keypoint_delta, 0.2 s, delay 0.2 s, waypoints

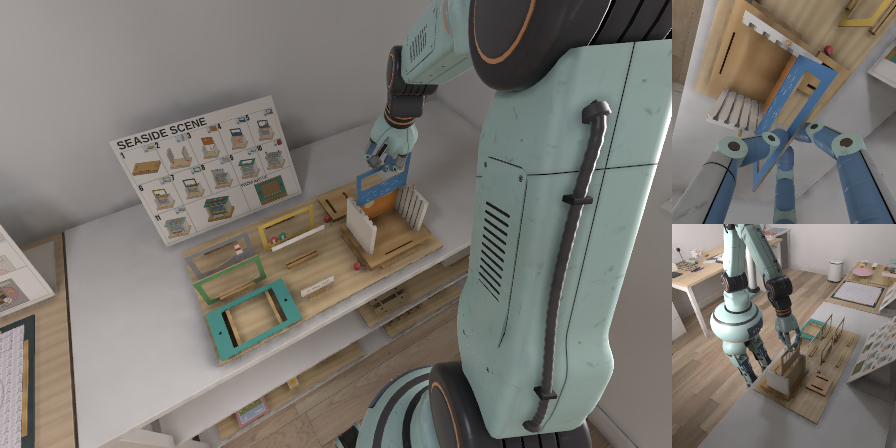R 114 505 560, -4 98 20, -49 -19 85, 9, tips 0 -4 145, 14 9 148, -14 9 148. Base. Head -30 52. Camera 756, 0 79 61, 100 0 0

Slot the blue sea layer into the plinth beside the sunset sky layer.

R501505501496498508504502492t500513493i495487496m505487495 B500500500 E504500
